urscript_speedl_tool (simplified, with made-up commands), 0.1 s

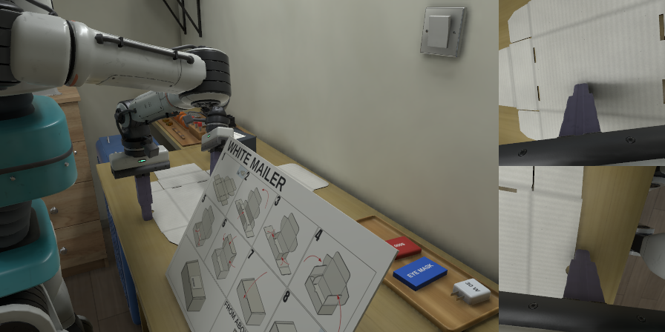R -267 482 874, -1 100 0, -89 -1 -46, 0. L -105 476 986, -4 86 -51, -46 44 77, 0. Base. Camera 494, -1 38 93, 100 3 0

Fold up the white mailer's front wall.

right: speedl(in_tool([0.001, -0.007, -0.010, 0.00, 0.00, 0.00]), a=5)
right: rq_move(255)
left: speedl(in_tool([0.000, 0.000, 0.000, 0.00, 0.00, 0.00]), a=5)
left: rq_move(255)
set_base([0.000, 0.000, 0.00])
